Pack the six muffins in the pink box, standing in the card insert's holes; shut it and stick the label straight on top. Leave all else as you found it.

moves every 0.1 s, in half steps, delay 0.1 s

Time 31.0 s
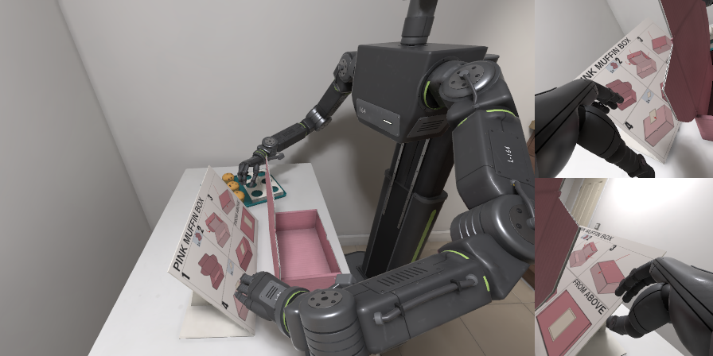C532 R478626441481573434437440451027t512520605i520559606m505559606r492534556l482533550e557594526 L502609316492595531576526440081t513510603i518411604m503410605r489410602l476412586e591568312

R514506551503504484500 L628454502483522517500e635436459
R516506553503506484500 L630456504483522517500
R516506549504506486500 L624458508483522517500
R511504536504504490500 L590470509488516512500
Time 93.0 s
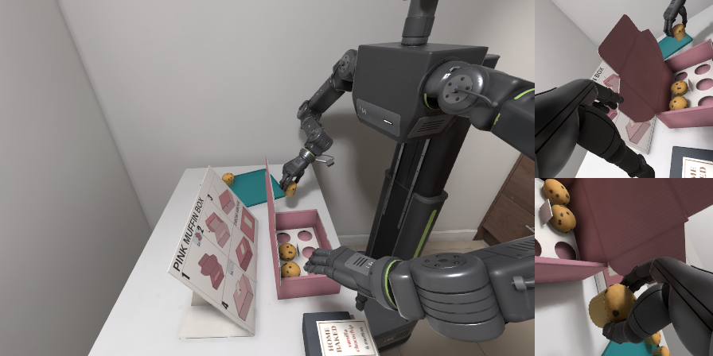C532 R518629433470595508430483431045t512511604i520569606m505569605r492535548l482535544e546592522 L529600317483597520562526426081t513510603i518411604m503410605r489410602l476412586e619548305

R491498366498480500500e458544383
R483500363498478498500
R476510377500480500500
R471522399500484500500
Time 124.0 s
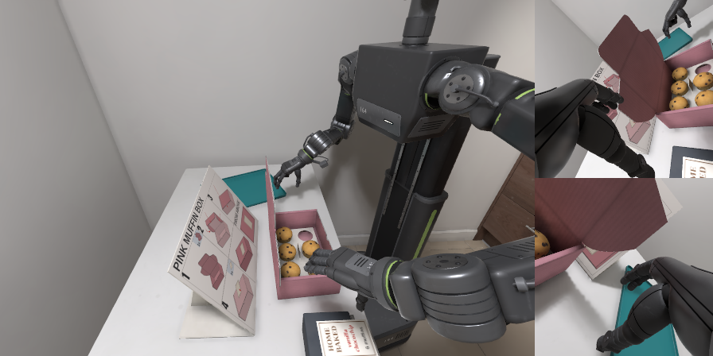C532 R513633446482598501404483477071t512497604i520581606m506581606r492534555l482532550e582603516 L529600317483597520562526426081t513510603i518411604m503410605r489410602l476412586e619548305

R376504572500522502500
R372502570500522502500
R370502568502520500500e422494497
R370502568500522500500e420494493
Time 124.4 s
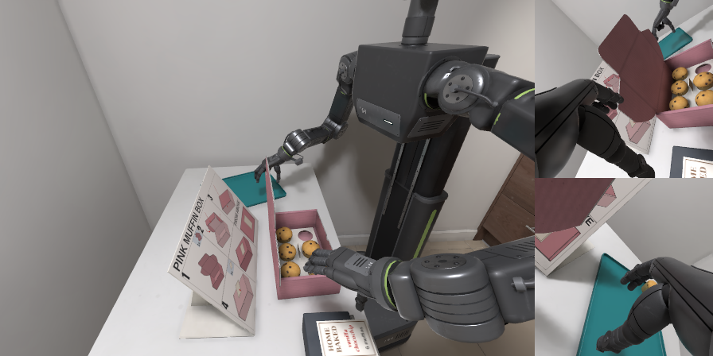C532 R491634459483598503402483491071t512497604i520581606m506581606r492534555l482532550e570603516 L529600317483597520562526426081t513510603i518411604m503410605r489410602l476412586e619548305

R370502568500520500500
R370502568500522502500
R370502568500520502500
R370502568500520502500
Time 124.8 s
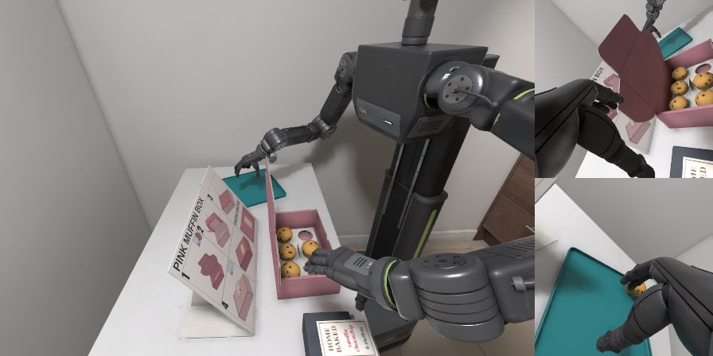C532 R469634470484598506401483503071t512497604i520581606m506581606r492534555l482532550e557601514 L529600317483597520562526426081t513510603i518411604m503410605r489410602l476412586e619548305

R370502568500520502500
R370502568500520502500
R370502566500520502500
R374506564502520502500
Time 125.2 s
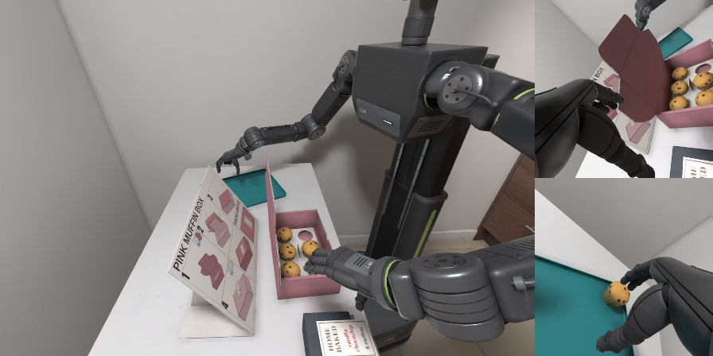C532 R447635480484598507402483514071t512497604i520581606m506581606r492534555l482532550e543598509 L529600317483597520562526426081t513510603i518411604m503410605r489410602l476412586e619548305

R386520558502518502500
R406534549502516502500
R439532532
hold
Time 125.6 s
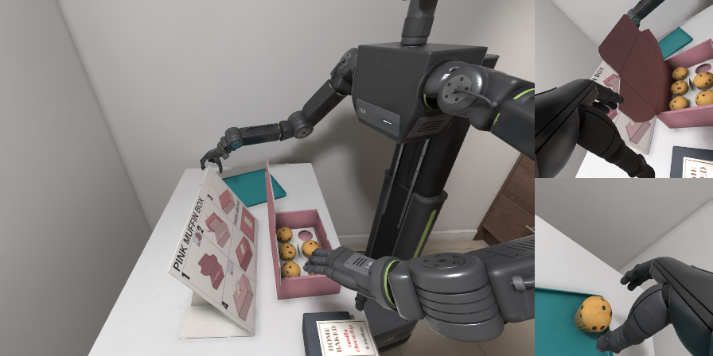C532 R429639489485598509404483524071t512497604i520581606m506581606r492534555l482532550e530592501 L529600317483597520562526426081t513510603i518411604m503410605r489410602l476412586e619548305

hold
hold
hold
hold
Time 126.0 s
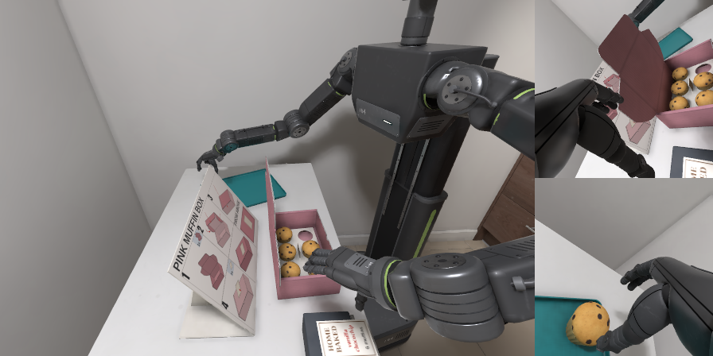C532 R427640490485598510405483525071t512497604i520581606m506581606r492534555l482532550e529592500 L529599317483597520562526426081t513510603i518411604m503410605r489410602l476412586e619548305

R502524500
R504546500
R504560500
R504562500
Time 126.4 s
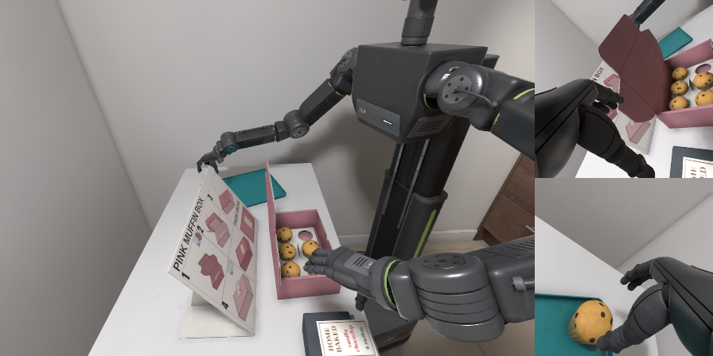C532 R427645490485598510405483525071t512497604i520581606m506581606r492534555l482532550e528592498 L529600317483597520562526426081t513510603i518411604m503410605r489410602l476412586e619548305

R504558502
R504552502
R502534502
R502518502
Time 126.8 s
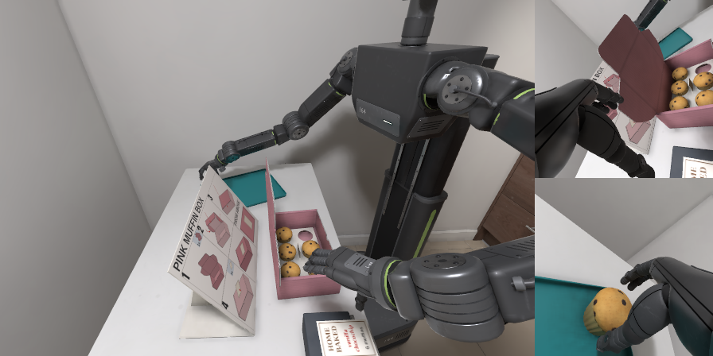C532 R427654490484598510405483525071t512497604i520581606m506581606r492534555l482532550e527591494 L529600317483597520562526426081t513510603i518411604m503410605r489410602l476412586e619548305

hold
hold
hold
hold
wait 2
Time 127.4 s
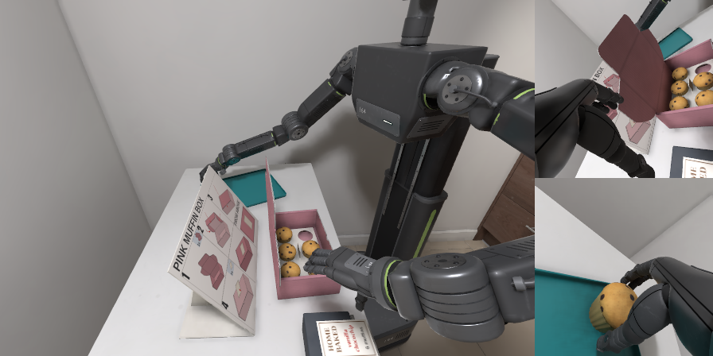C532 R427656490484598510405482525071t512497604i520581606m506581606r492534555l482532550e526591493 L529600317483597520562526426081t513510603i518411604m503410605r489410602l476412586e619548305

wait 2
Rt500506500i500495500m500495500
Rt500511500i500490500m500490500
Rt500512500i500489500m500489500
Rt500511500i500489500m500488500
Rt500502500i500501500m500500499
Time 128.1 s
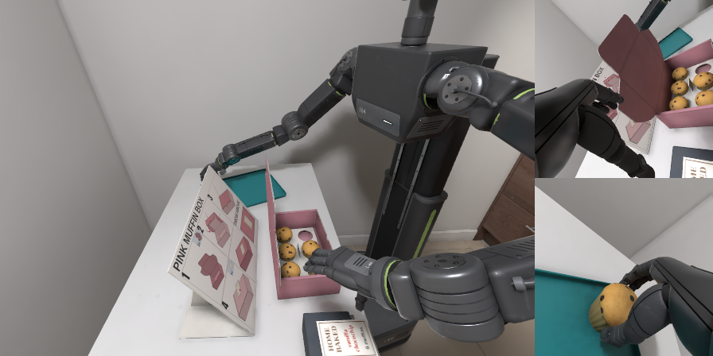C532 R427656490484598510405482525052t512506605i520571606m506571606r492534555l482532550e526591493 L529600317483597520562526426081t513510603i518411604m503410605r489410602l476412586e619548305

Rt501507500i499501500m500499499r500500498l500501499
Rl501500498
Rt500508500i500496500m500496500r500500497l501500498
R502496500m500495500l501500498
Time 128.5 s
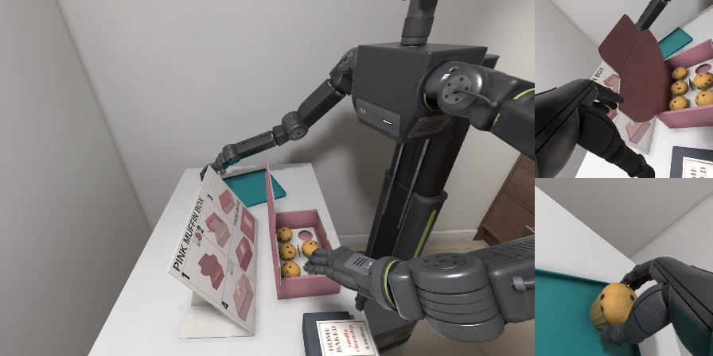C532 R427656490484598510405482525052t513508605i520573606m506572605r492534553l483533548e526591493 L529600317483597520562526426081t513510603i518411604m503410605r489410602l476412586e619548305

Ri500495500r499500498l500500498
Rr499500498l500500498
Rr500500498l500500498
hold
Rt500508499m500496499r500501498l500501499
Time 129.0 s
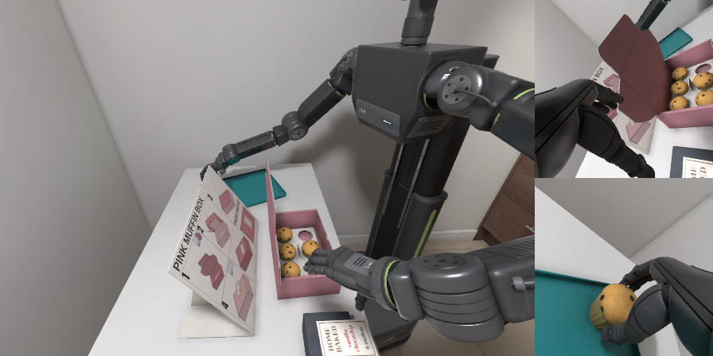C532 R427655490484598510405482525050t512508605i520571606m506571606r492534550l482533545e526591493 L529600317483597520562526426081t513510603i518411604m503410605r489410602l476412586e619548305

R502494502
R502470502
R504438502
R506404500e517502545
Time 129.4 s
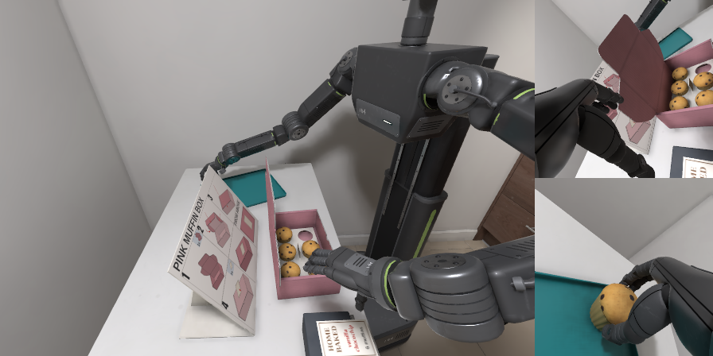C532 R427652490484598510405482525048t512510604i520570606m506570605r492535549l482534544e528592495 L529600317483597520562526426081t513510603i518411604m503410605r489410602l476412586e619548305

R514386496
R537396481498494498500
R565420466498488498500
R594452449500482498500
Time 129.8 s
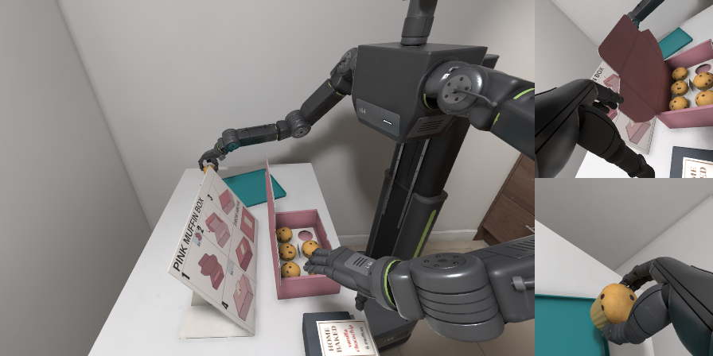C532 R431635488484598509404483523048t512510604i520570606m506570605r492535549l482534544e533593504 L529600317483597520562526426081t513510603i518411604m503410605r489410602l476412586e619548305

R614474438500480500500t500507500i500495500m499494500r500501499l500501499
R626488428500478500500
R631494426498476500500
R633496426498476498500e577520533
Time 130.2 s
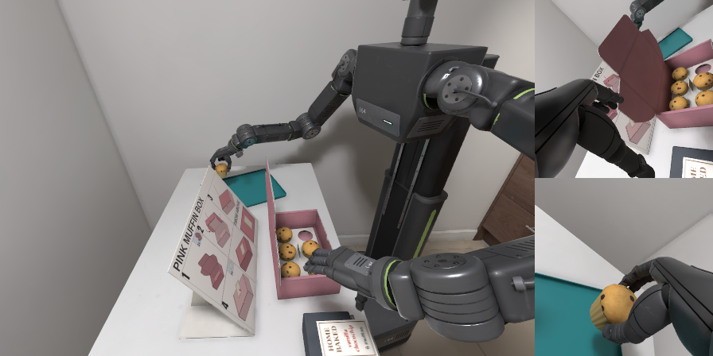C532 R450632477483598508402482511046t512510605i520569606m505569606r492536548l482535544e546599510 L529600317483597520562526426081t513510603i518411604m503410605r489410602l476412586e619548305

R633496426500476498500
R632496428500476498500
R633496426500476498500
R633494426498476498500
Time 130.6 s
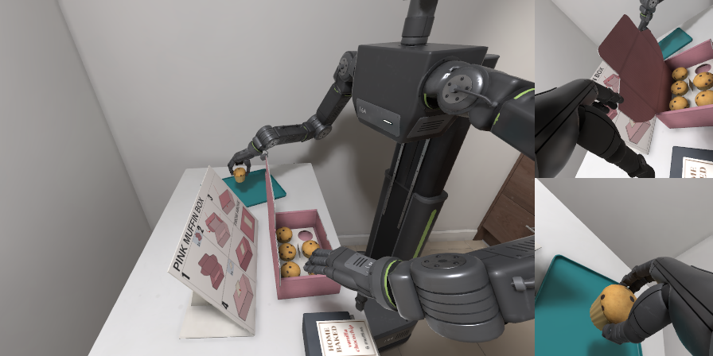C532 R472631465482598506402482498046t512510605i520568606m505568606r492536548l482535544e558602514 L529600317483597520562526426081t513510603i518411604m503410605r489410602l476412586e619548305

R633496426498476498500
R631496426498476498500
R631496426500476498500t500508499m501497499e560508500
R629496426500476498500e554508496
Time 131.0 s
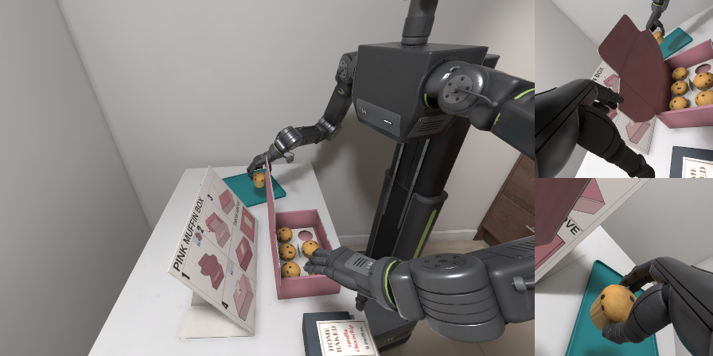C532 R493630453482598503403482485045t512510605i520568606m505568606r492536548l482535544e569604515 L529600317483597520562526426081t513510603i518411604m503410605r489410602l476412586e619548305

R625496424500474498500
R613496422498472498500
R601496417498468500500e545514472
R585496413498462500500e539516461
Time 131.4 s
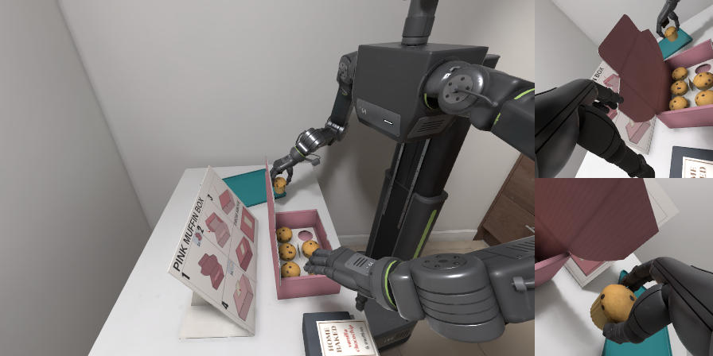C532 R512629440482598500406483470045t512511604i520568606m506569605r492536548l482535544e577605513 L529600317483597520562526426081t513510603i518411604m503410605r489410602l476412586e619548305

R569498408498458500500e521516459
R555498404500454498500
R545500403500452498500
R539498401498450500500
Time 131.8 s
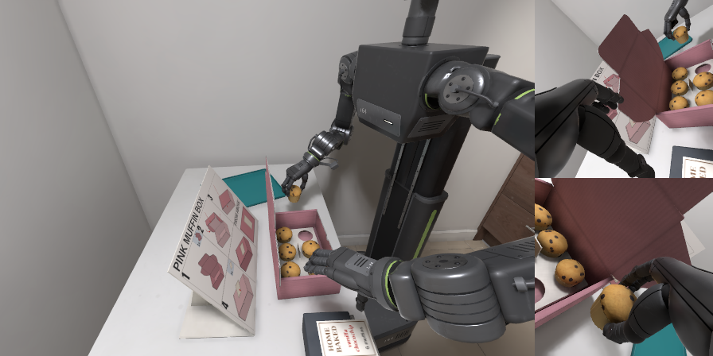C532 R522629424482598496416483448045t512511604i520568606m506568605r492536548l482535544e579608506 L529600317483597520562526426081t513510603i518411604m503410605r489410602l476412586e619548305

R537500401498450500500
R533506409498452500500
R531520419498458498500
R522546445498470498500
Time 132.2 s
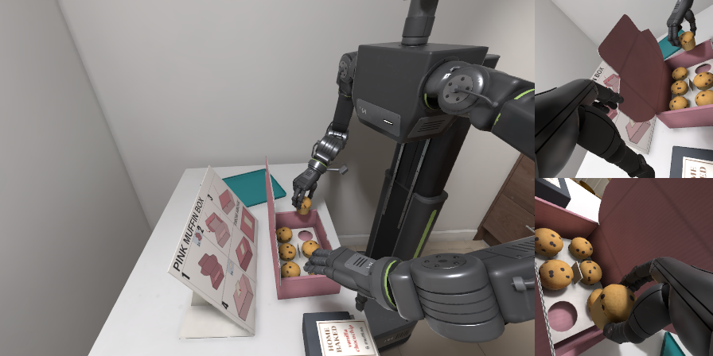C532 R527630409484598492433483428045t512511604i520568606m506568605r492536548l482535544e572610499 L529600317483597520562526426081t513510603i518411604m503410605r489410602l476412586e619548305

R513566468498482500500
R506558488t501506499i499497499
R502536498
hold
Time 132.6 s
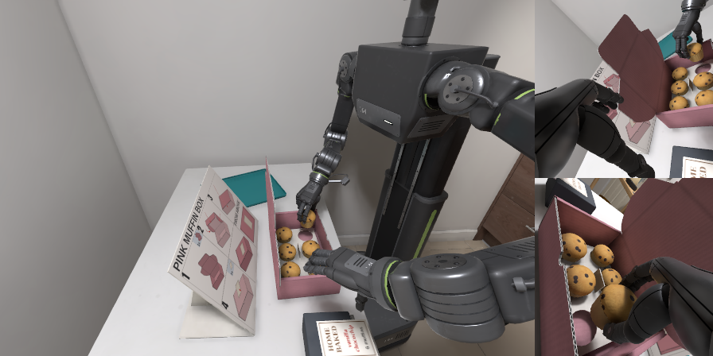C532 R529639404485598490438483423045t512511604i520568605m506568605r492536548l482535544e572610498 L529600317483597520562526426081t513510603i518411604m503410605r489410602l476412586e619548305

hold
hold
hold
R502524506
R502548508
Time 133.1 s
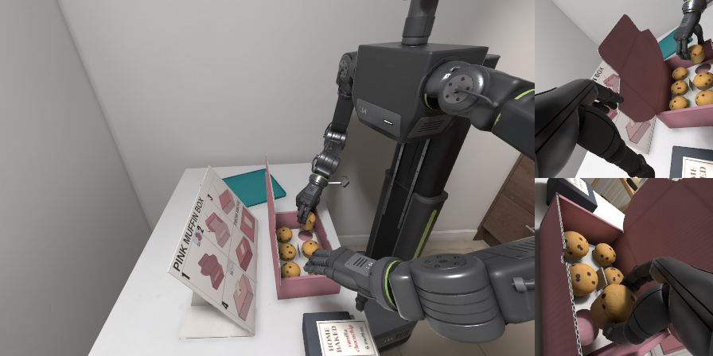C532 R529640404485598490438483423045t513511604i520568605m506568605r492536548l482535544e572610498 L529600317483597520562526426081t513510603i518411604m503410605r489410602l476412586e619548305

R502570508
R502574506
R502566504e502500498
R502552502
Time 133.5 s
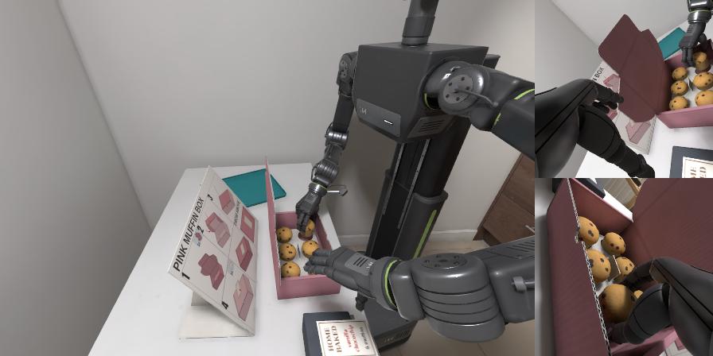C532 R529652405485598490438483423045t513511604i520568605m506568605r492536548l482535544e574610499 L529600317483597520562526426081t513510603i518411604m503410605r489410602l476412586e619548305

R502532502
hold
hold
hold
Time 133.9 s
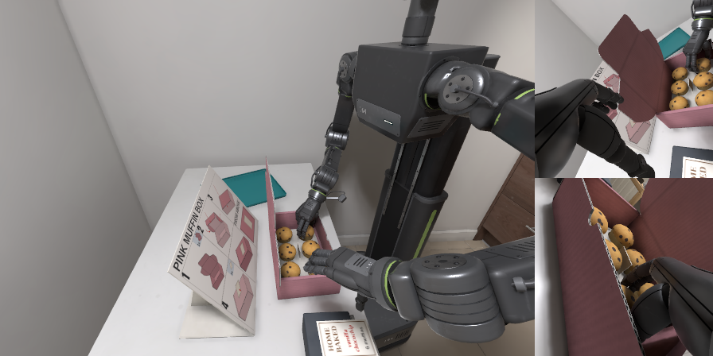C532 R529656405485598490438483423045t513511604i520568605m506568605r492536548l482535544e574610499 L529600317483597520562526426081t513510603i518411604m503410605r489410602l476412586e619548305

hold
R500498502t500503500i500499500m499498500
R500496502t501500500i500499500m500499500
Rt500499500i500501500m500501500
R500496502t500499500i500502500m501502500
R502496502t500498500i500503500m500503500
R502490502t500497500i500503500m500503500
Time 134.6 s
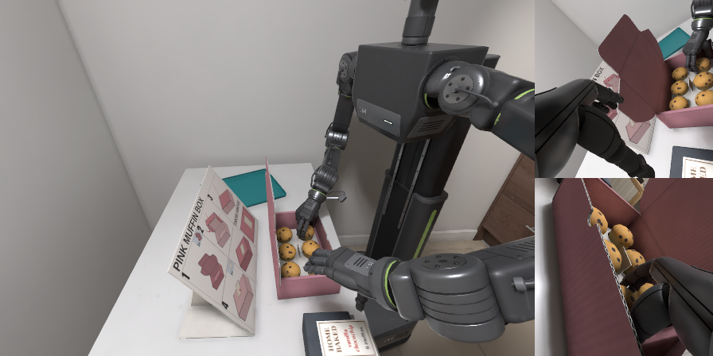C532 R529656405485598490438483423048t513509604i520570605m506570605r492536548l482535544e574610499 L529600317483597520562526426081t513510603i518411604m503410605r489410602l476412586e619548305

R502466502t500492500i500508500m500508500r500499502l500500501
R500438502t500490500i500510500m500510500r500499504l500500503
R500406502r500499503l500499503
R496388508i500503500l501498504
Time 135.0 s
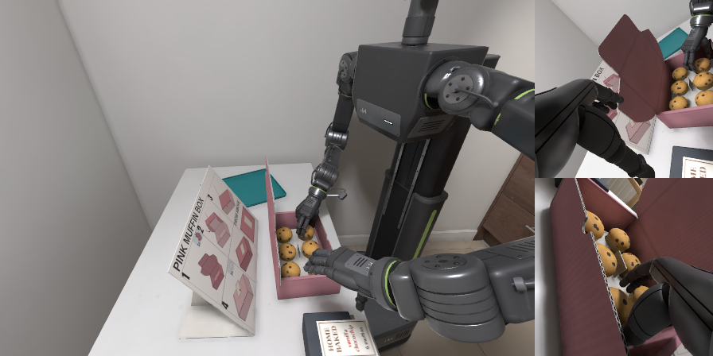C532 R529650405485598490438483423066t513500604i520579605m506579605r492535551l482535545e573610499 L529600317483597520562526426081t513510603i518411604m503410605r489410602l476412586e619548305

R483392529498500500500r500500502
R468408555496500502500l501499502
R449432584492500504500l500500502
R441450598490500506500r500500502
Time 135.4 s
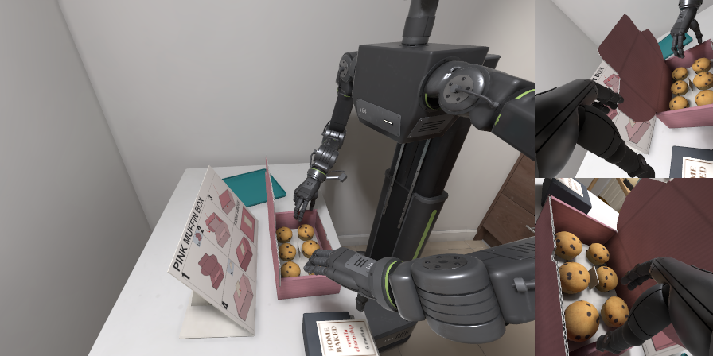C532 R526633410484598488438481424071t513498604i520581605m506581605r492534553l482533549e569607506 L529600317483597520562526426081t513510603i518411604m503410605r489410602l476412586e619548305

R453468578
R472484545
Rr500499501
hold
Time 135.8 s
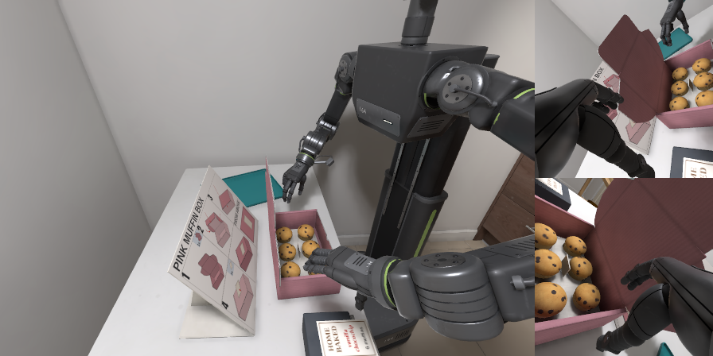C532 R518628421483597484439477424071t513498604i520581605m506581605r492534555l482533550e565603516 L529599317483597520562526426081t513510603i518411604m503410605r489410602l476412586e619548305

hold
hold
hold
R502500504
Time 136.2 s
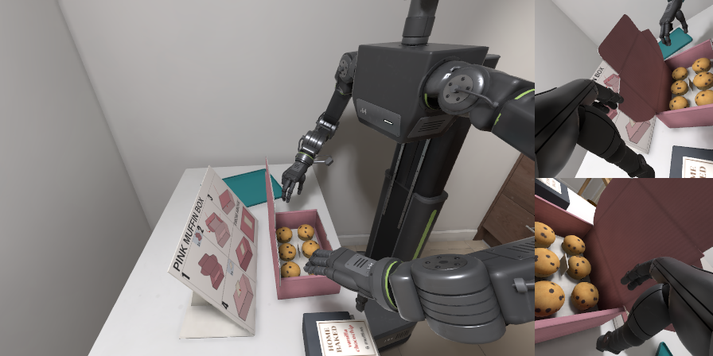C532 R518628421482597485439477424071t513498604i520581605m506581605r492533555l482533550e565603516 L529600317483597520562526426081t513510603i518411604m503410605r489410602l476412586e619548305

R502500504
R502502504
hold
hold
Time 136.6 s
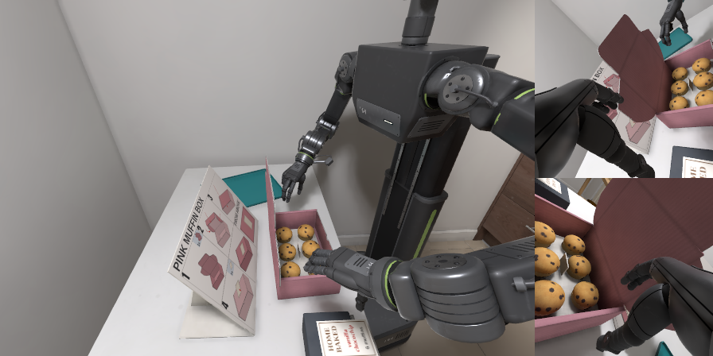C532 R518628421482597485439477424071t513498604i520581605m506581605r492533555l482533550e566602516 L529600317483597520562526426081t513510603i518411604m503410605r489410602l476412586e619548305

hold
hold
B495506499
B487517498
B477529497
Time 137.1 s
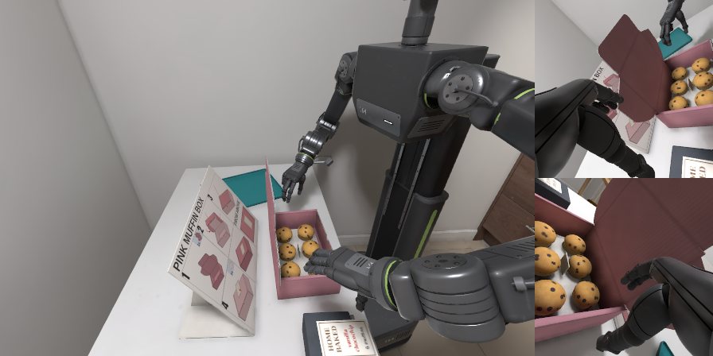C532 R520629420483597484438477425071t513498604i520581605m506581605r492533555l482533550e569602514 L530600316484597520562525426081t513510603i518411604m503410605r489410602l476412586e621548303

B469538496
B463545495
B461548495
B462547495
